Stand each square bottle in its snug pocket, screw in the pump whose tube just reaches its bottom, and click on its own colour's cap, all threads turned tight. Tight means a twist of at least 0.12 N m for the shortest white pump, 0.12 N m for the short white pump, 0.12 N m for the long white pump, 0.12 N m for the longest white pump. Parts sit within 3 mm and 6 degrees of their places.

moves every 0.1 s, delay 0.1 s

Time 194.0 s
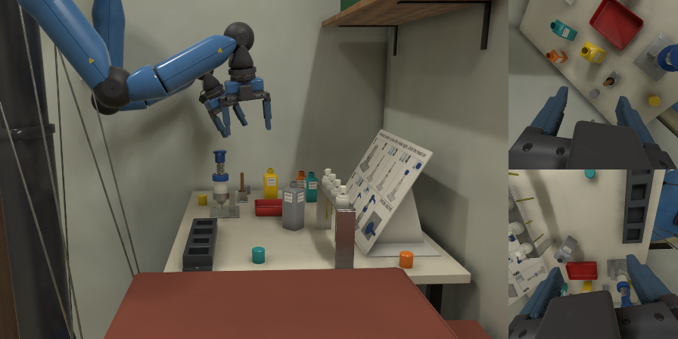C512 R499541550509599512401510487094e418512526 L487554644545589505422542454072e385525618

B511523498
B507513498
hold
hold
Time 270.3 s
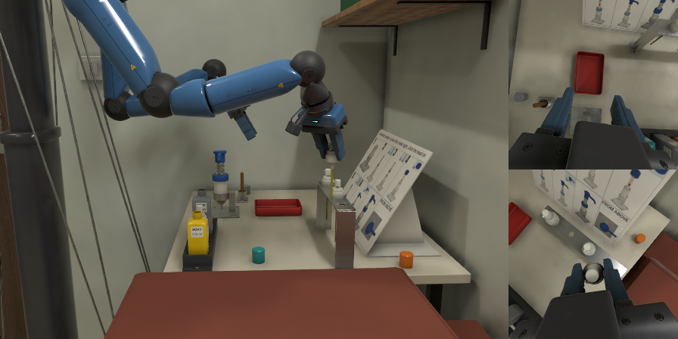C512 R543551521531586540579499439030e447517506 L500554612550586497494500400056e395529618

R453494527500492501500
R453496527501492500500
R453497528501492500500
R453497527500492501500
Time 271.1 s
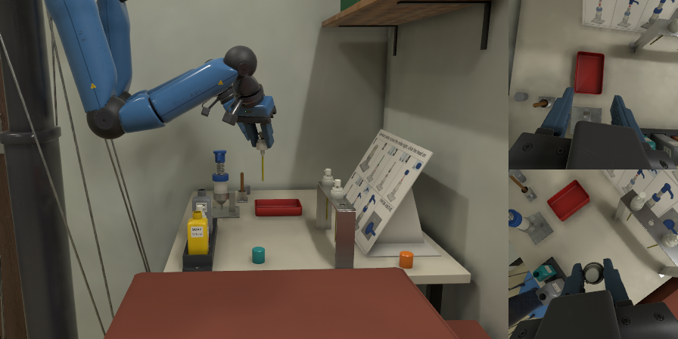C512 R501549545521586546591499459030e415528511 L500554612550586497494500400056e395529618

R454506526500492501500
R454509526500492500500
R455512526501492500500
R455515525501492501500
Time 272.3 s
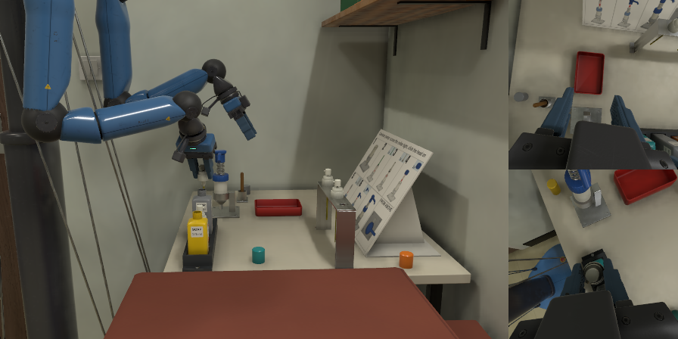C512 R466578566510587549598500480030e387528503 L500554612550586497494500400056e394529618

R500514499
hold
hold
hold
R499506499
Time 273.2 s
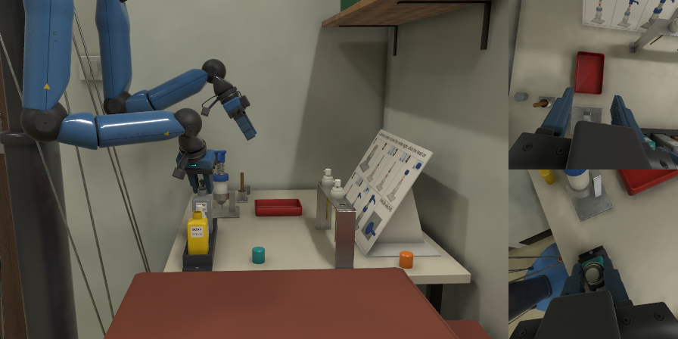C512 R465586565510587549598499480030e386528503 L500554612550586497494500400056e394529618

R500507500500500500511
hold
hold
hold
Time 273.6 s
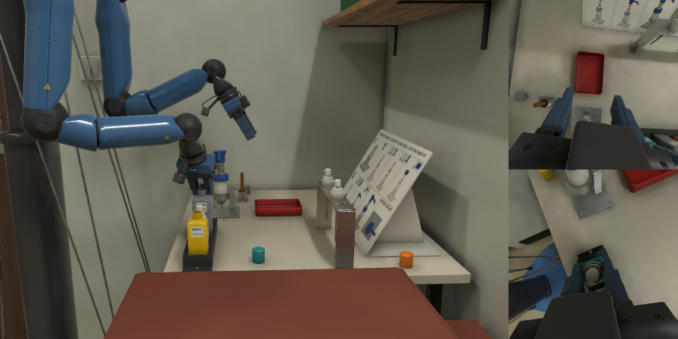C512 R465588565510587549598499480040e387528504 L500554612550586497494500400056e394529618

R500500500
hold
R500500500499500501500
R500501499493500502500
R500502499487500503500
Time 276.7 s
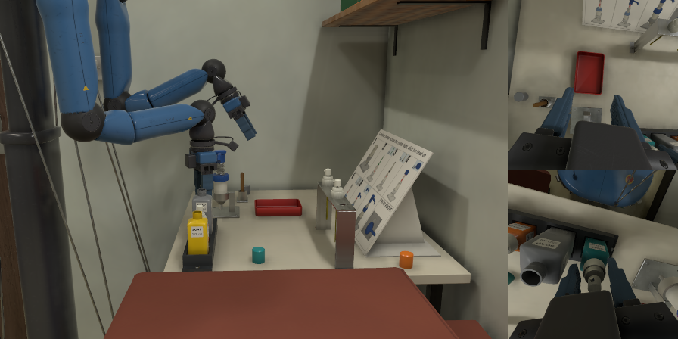C512 R465590563500600499456500590041e404529512 L500554612550586497494500400056e394529618

hold
hold
hold
hold
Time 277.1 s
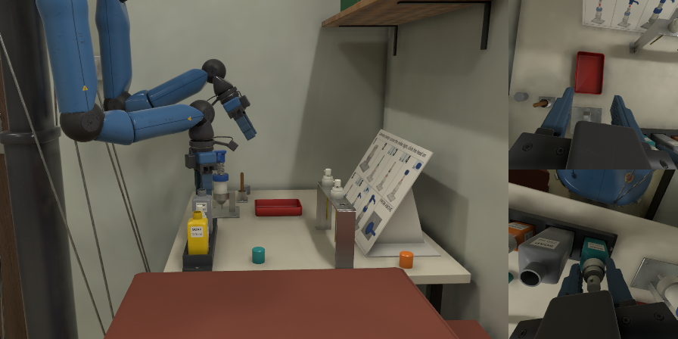C512 R465590564500600500456500590031e404529512 L500554612550586497494500400056e394529618

hold
R500500500500504500493
R500500500500523500504
R500500500500543500500
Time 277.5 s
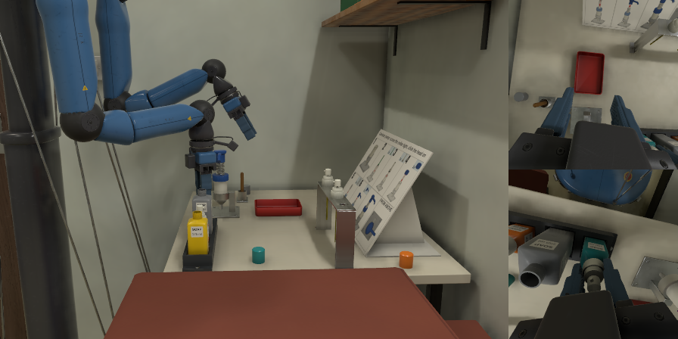C512 R465590564500600500471500596030e404529512 L500554612550586497494500400056e394529618

R500500500500552500500
R500500500500553500500
R500500500500553500500
R500500500500554500500
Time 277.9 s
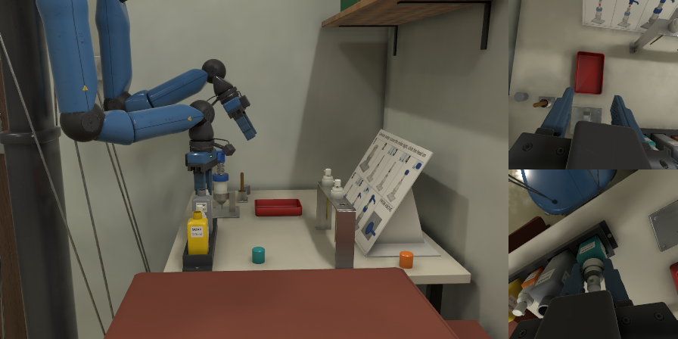C512 R465590564501600500540500592031e404529512 L500554612550586497494500400056e394529618

R500500500500554500500
R500500500500553500500
R500500500500553500500
R500500500500554500500
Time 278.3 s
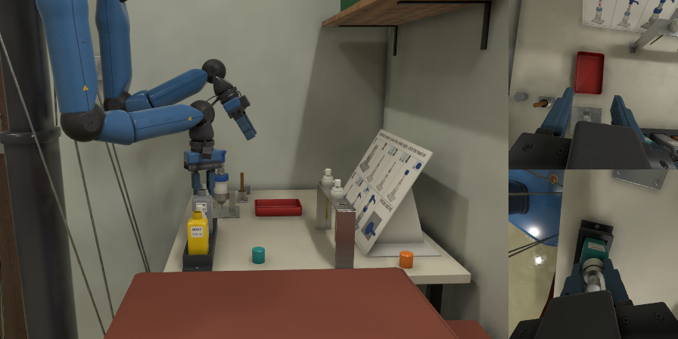C512 R465590564500600499597500523031e404529512 L500554612550586497494500400056e394529618

R500500500500554500500
R500500500500553500500
R500500499500553500500
R500500499500554500500
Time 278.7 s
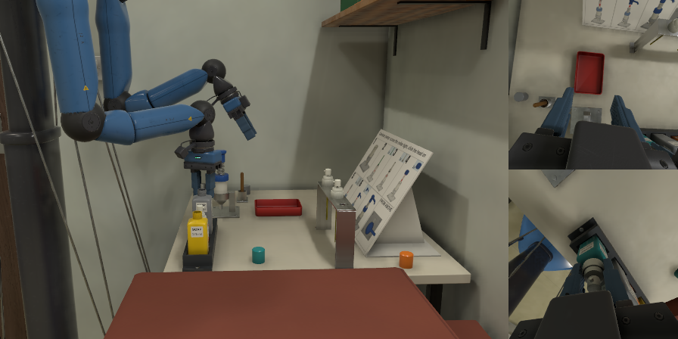C512 R465590564500600500583500444031e404529513 L500554612550586497494500400056e394529618

R500500500500554500500
R500500500500553500500
R500500500500553500500
R500500500500553500500
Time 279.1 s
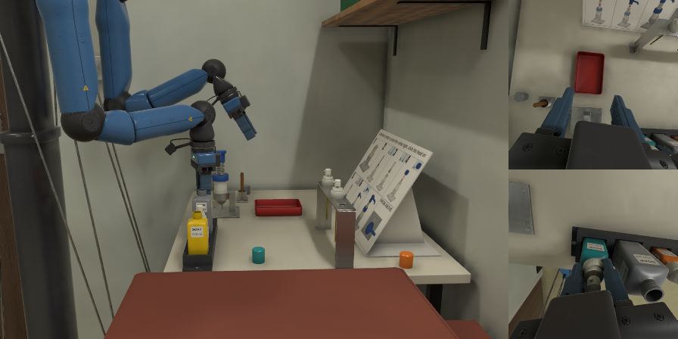C512 R465590564499600500525500403031e404529513 L500554612550586497494500400056e394529618

R500500500500554500500
R500500500500554500500
R500500500499553500500
R500500500499553500500
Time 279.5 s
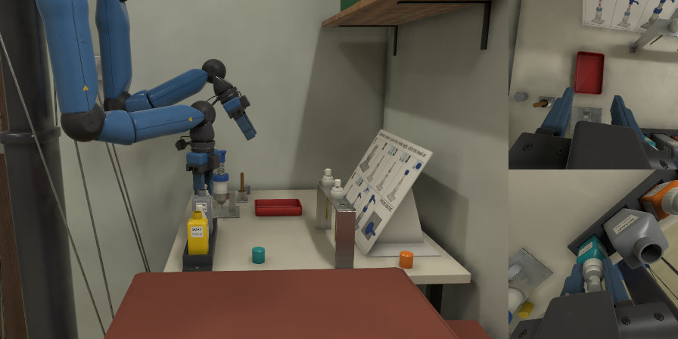C512 R465590564499600500437500422031e404529513 L500554612550586497494500400056e394529618

R500500499500554500500
R500500499500554500500
R500500499500554500500
R499500500499553500500
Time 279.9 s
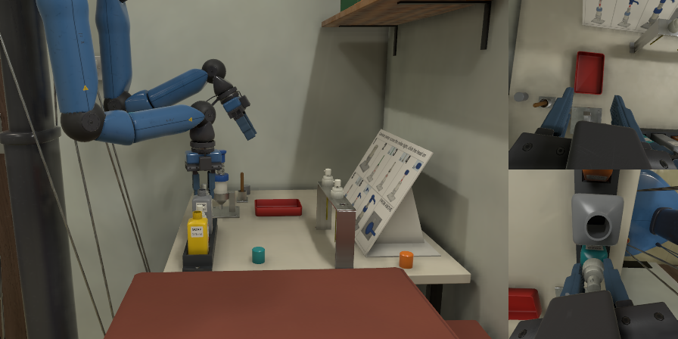C512 R465590564499600501401499484031e404529512 L500554612550586497494500400056e394529618

R499500500499553500500
R500500500500550500510
R500500499500530500500
R500500500500510500500
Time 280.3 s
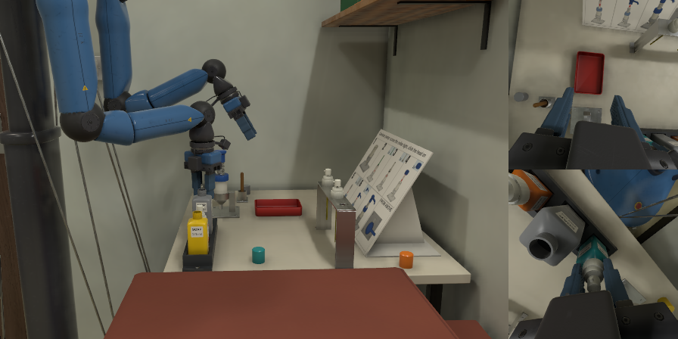C512 R465591564500600501418500558031e404529512 L500554612550586497494500400056e394529618

hold
R500500500
hold
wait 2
R499500500500478500500
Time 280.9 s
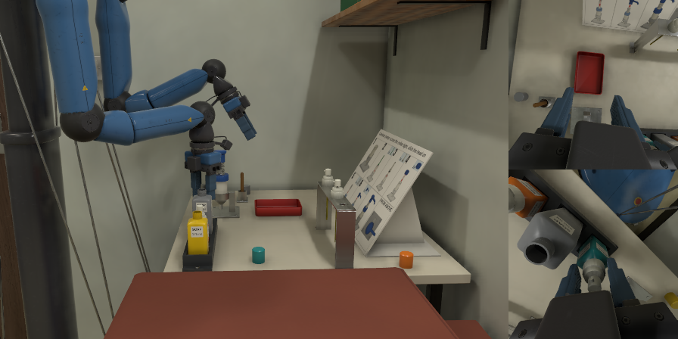C512 R465591564500600501419500559041e404529512 L500554612550586497494500400056e394529618

R499500500500455500500
R500499500499448500500
R500499500500448500500
R500500500500448500500
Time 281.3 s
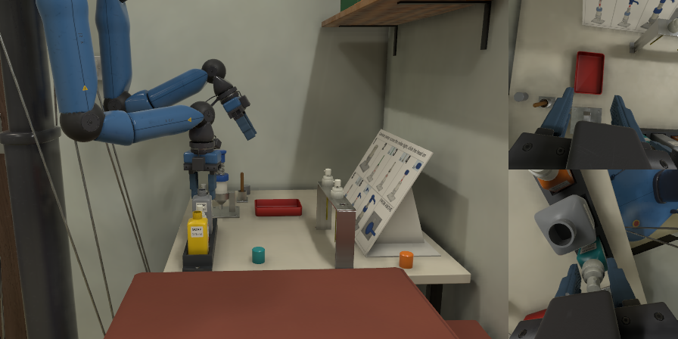C512 R465591564500600500400500508041e404529512 L500554612550586497494500400056e394529618

R500500499500448500500
R500500500500447500500
R500500500500447500500
R500500500500448500500
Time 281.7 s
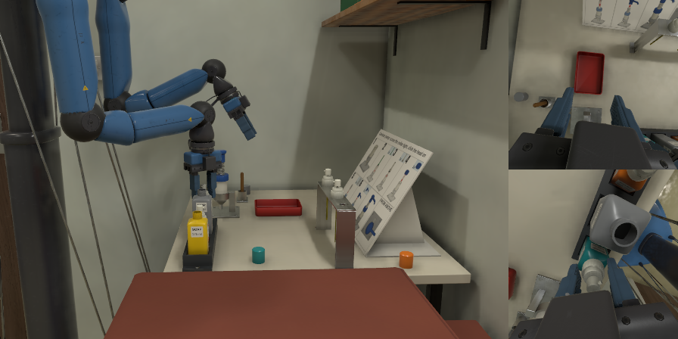C512 R465591564500600500433500426041e404529512 L500554612550586497494500400056e394529618

R500499500500448500500
R500499500500447500500
R500500500500447500500
R500500500500448500500
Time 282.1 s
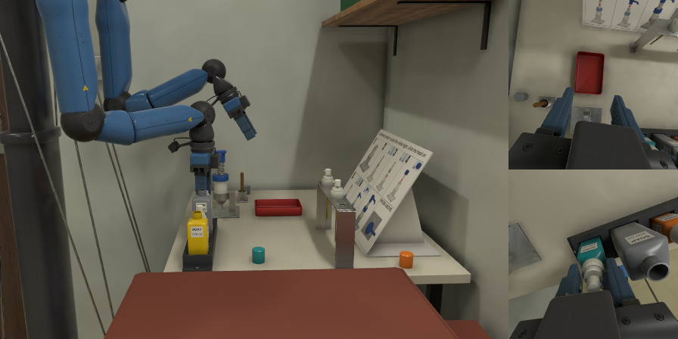C512 R465591564500600500497500400041e404529512 L500554612550586497494500400056e394529618

R500500500500448500500
R500500500500447500500
R500500500500448500500
R500499500500448500500
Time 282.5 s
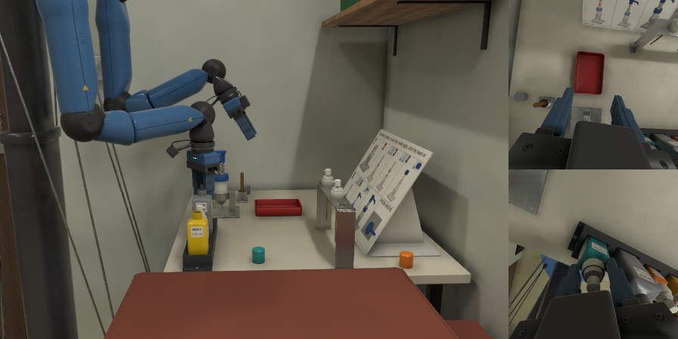C512 R465591564500600500578500437041e404529512 L500554612550586497494500400056e394529618

R500499500500448500500
R500500500500447500500
R500500500500451499500
R500500500500470499500
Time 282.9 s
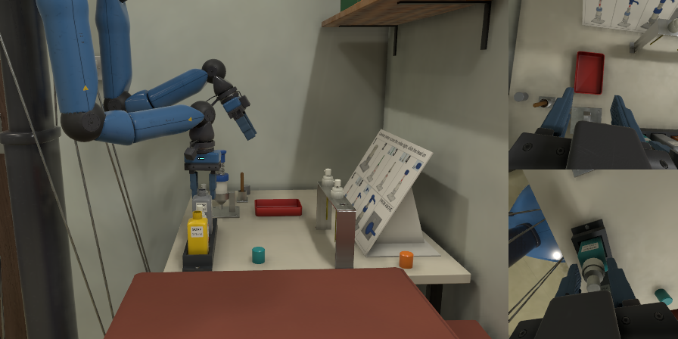C512 R465591564500600500599500512041e404529512 L500554612550586497494500400056e394529618

hold
hold
R500500500500500500484
hold
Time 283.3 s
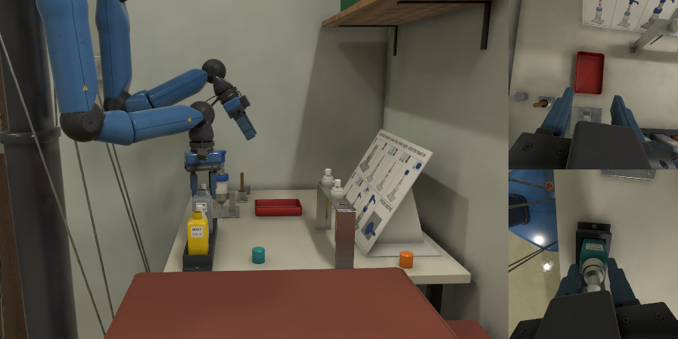C512 R465591564501600500596499530041e404529512 L500554612550586497494500400056e394529618

hold
hold
hold
hold
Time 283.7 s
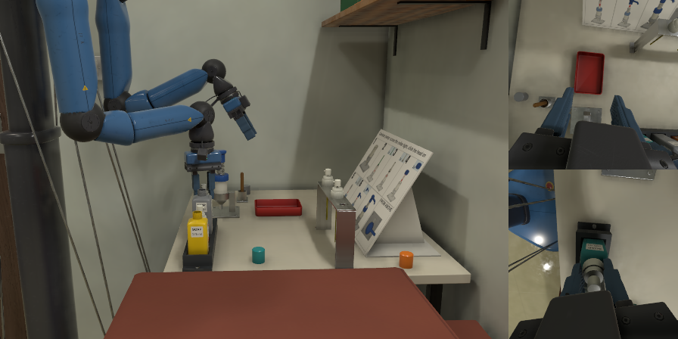C512 R465591564501600500596499529030e404529512 L500554612550586497494500400056e394529618

R499499500500504500494
R499499500500522500500
R500500500500541501500
R500500500500550501500
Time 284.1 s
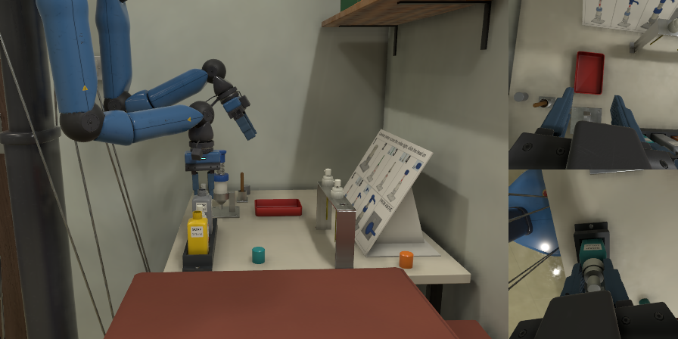C512 R465591564500600500600500497030e404529512 L500554612550586497494500400056e394529618

R499500500500551500500
R499500500500551500500
R500500500500551500500
R500500500500551500500
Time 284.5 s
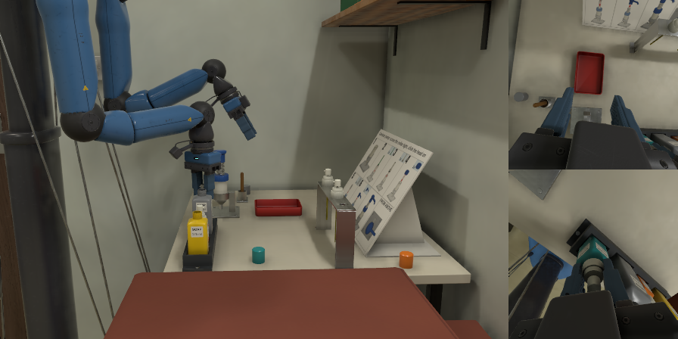C512 R465591564500600499568499426030e404529512 L500554612550586497494500400056e394529618

R500500500501551500500
R500500500501551500500
R500500500500552500500
R500500500500551500500
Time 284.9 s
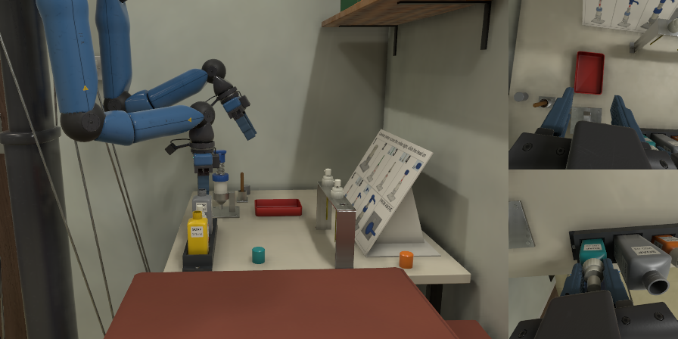C512 R465591564500600500495500400030e404529513 L500554612550586497494500400056e394529618

R500500500500551500500
R500500500500551500500
R500500500500551500500
R500500500500551500500
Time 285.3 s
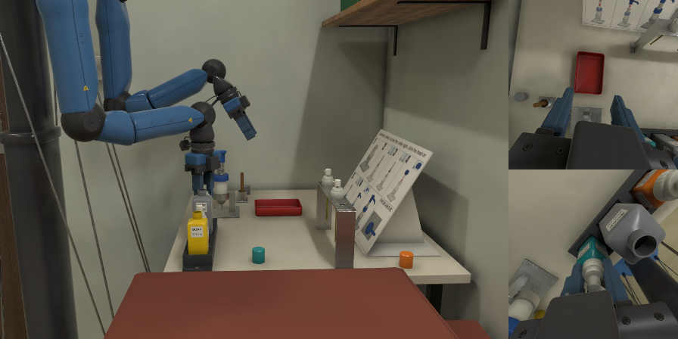C512 R465591564499600500425499433030e404529513 L500554612550586497494500400056e394529618

R500500500500551500500
R500500500500551500500
R500500500500552499500
R500500499500552499500
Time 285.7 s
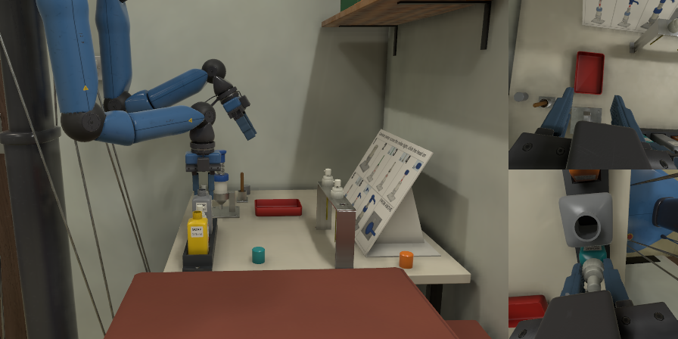C512 R465591564500600501400500506030e404529512 L500554612550586497494500400056e394529618

R500500499500549500500
R500500499500535500500
R500500500500521500500
R500500500500510500500
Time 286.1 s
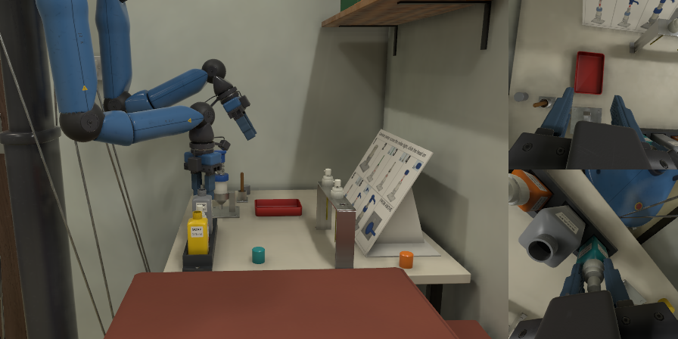C512 R465591564500600501417500556031e404529512 L500554612550586497494500400056e394529618

R500500500500504500500
hold
hold
R500500500500501500510
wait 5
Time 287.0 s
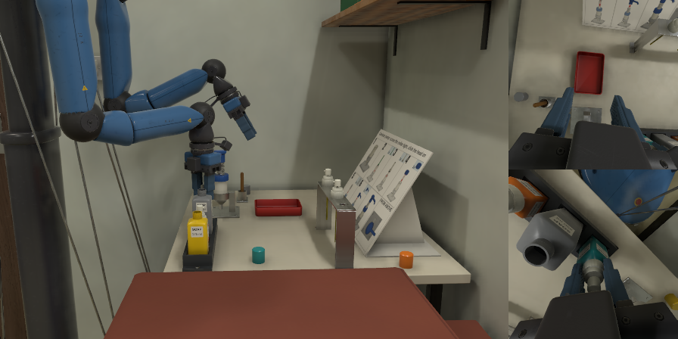C512 R465591564500600501419500558031e404529512 L500554612550586497494500400056e394529618

hold
hold
hold
hold
R500490500
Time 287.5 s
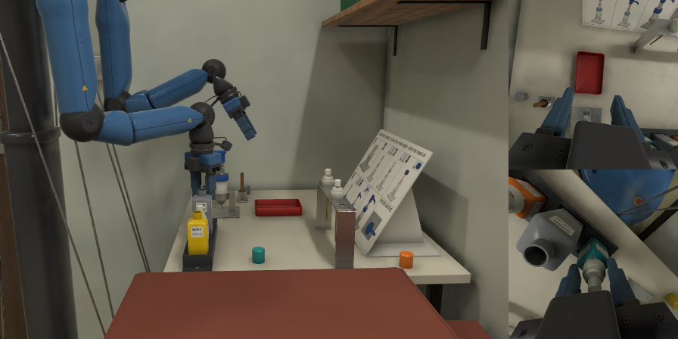C512 R465591564500600501419500559041e404529512 L500554612550586497494500400056e394529618

R500475500
R501461500500490496500
R503452501501474490500
R514456500501463485511
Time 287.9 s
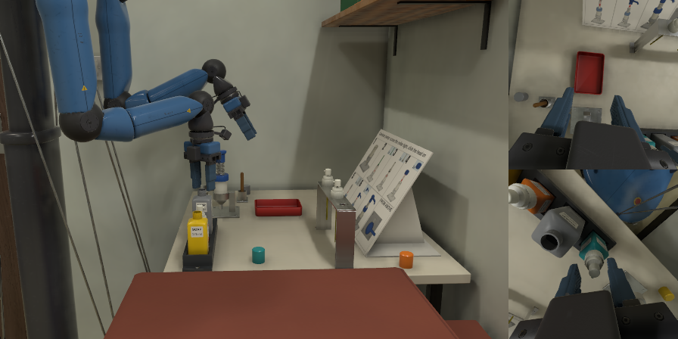C512 R465581564503600501416502554041e403529512 L500554612550586497494500400056e394529618

R534469499499460483500
R550482497497460482500
R557490497495461481500
R559495496492462479500
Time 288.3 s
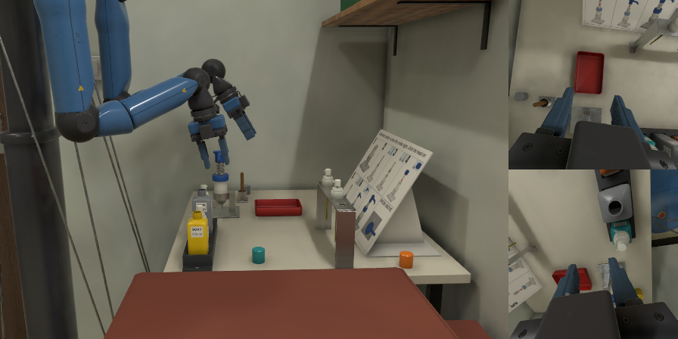C512 R482566563528596510405528491052e404529512 L499554612550586497494500400056e394529618

R558497496489463478500
R557497496487464480500
R556498496485464483500
R555499496483465487500
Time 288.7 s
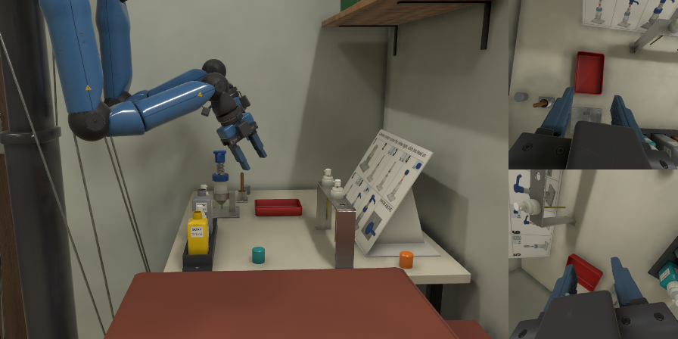C512 R508565561548586516438546437052e412529516 L500554612550586497494500400056e394529618

R555500495480466490500
R554500495479466492500
R552500495479466493500
R546499495479466493500
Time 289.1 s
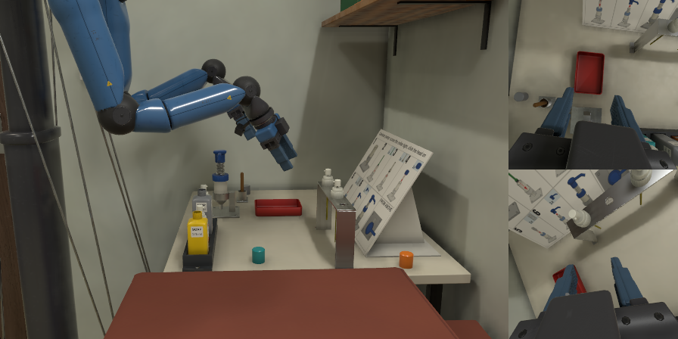C512 R529565559551584517481530407052e425526520 L500554612550586497494500400056e394529618

R535499497479466493500
R521499498484474494500
R509499499493488497500
R501500499498497499500
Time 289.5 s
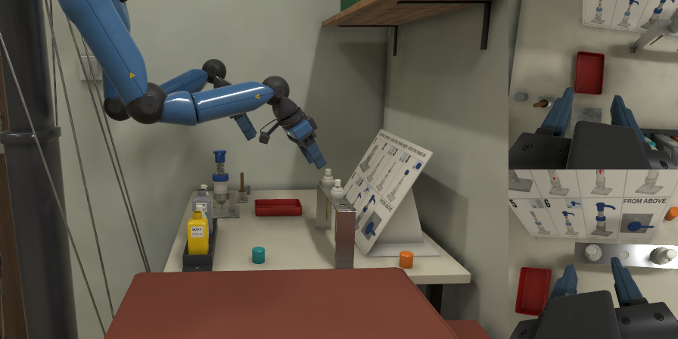C512 R545565558551584517531500405052e439520523 L500554612550586497494500400056e394529618

hold
hold
R505509504
R511519507
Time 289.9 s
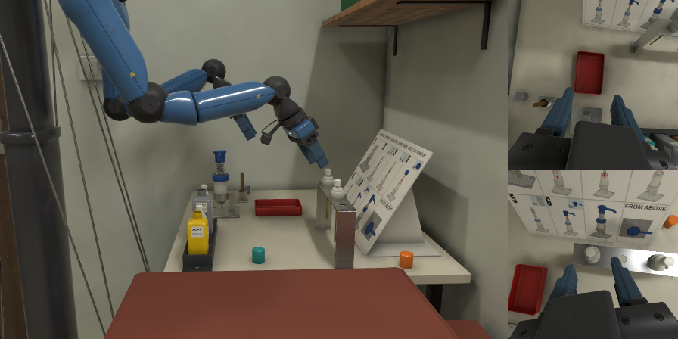C512 R545565558552584517532499405052e440520523 L499554612550586497494500400056e394529618

R513521506
R512519504501500500492
R510517503
R508514503
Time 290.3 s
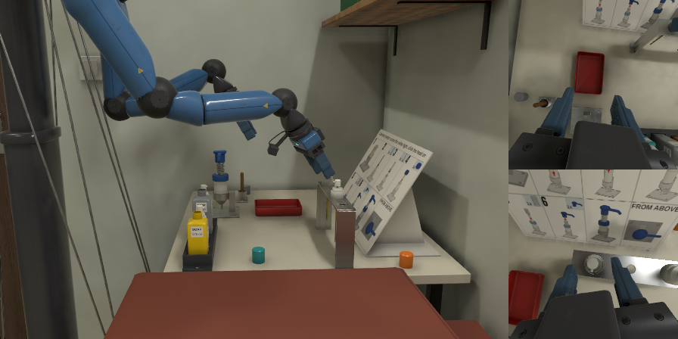C512 R550573560552584517531500405052e445517525 L500554612550586497494500400056e394529618

R504507502
hold
R500500500
R500500500500500500480
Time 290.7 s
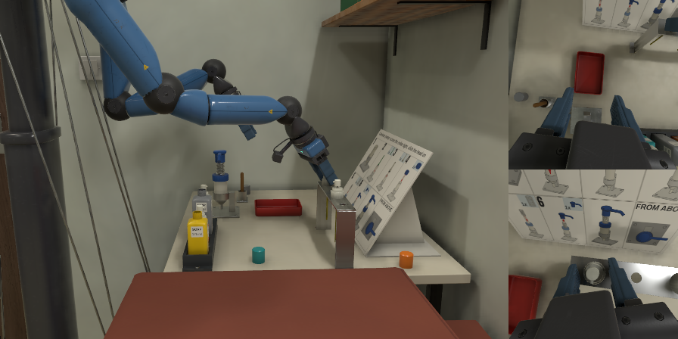C512 R553577561552584517531500405044e448515526 L500554612550586497494500400056e394529618

hold
hold
hold
R499498500500500500493
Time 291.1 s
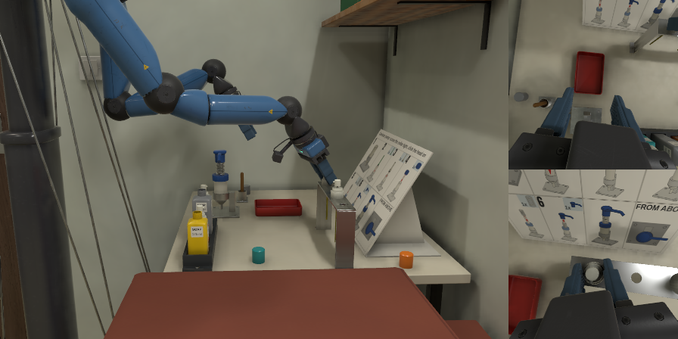C512 R553577561552584517531500405030e448515526 L500554612550586497494500400056e394529618

R499490500500500500504
R500480500
R500471500
R500466500
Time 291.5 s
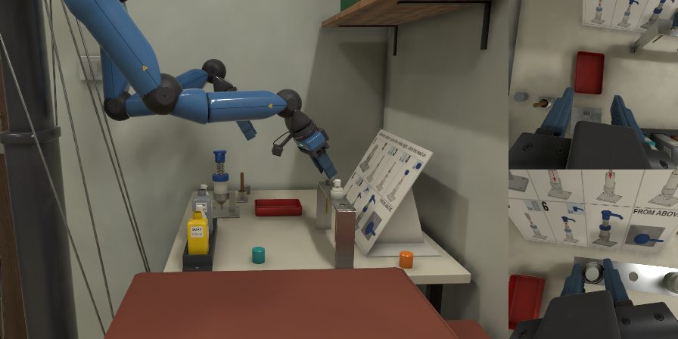C512 R553571561552584517531500405030e447516525 L500554612550586497494500400056e394529618

R500463500
R500463500
R500465500
R501469500
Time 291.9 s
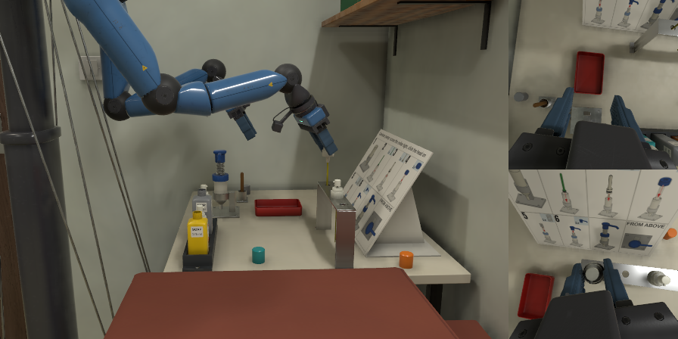C512 R553553561552584517531500405030e447515525 L500554612550586497494500400056e394529618

R501482500
R500494500
hold
hold
